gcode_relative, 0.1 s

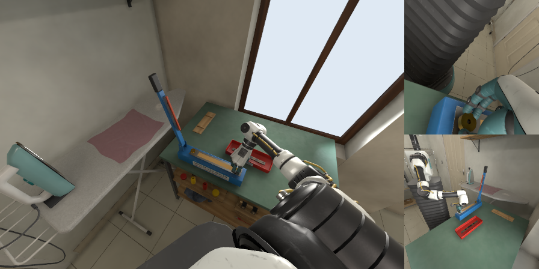R 302 -430 96, -1 0 -100, -23 97 1, 20, tips 15 28 124, 24 63 125, 6 64 125, -10 40 63, -21 40 57. Base. Head -33 46. Camera 58 -49 793, 58 -37 -72, -54 -84 0

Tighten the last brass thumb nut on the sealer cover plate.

G91 G1 X0.0 Y0.3 Z0.0 A0.0 B0.1 C-9.4 S5.2
M100 (ring) 0.1 -0.5 -1.5
M100 (little) -0.6 0.0 -1.5
